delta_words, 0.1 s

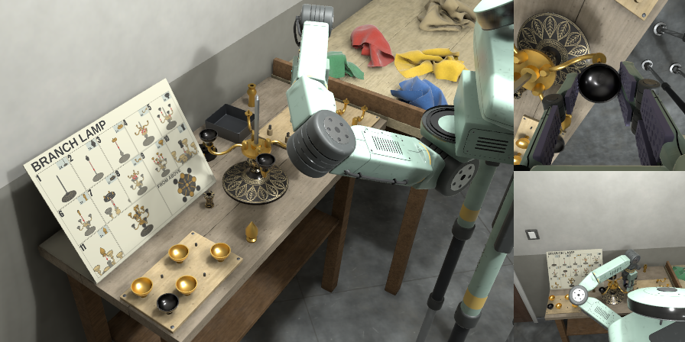R 131 785 1147, -3 100 -3, 100 3 -9, 42. Base. Camera 981, 1 64 77, 100 -2 0

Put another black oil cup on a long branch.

R down 5 away 3 tipaway 0 close 10 B500500500
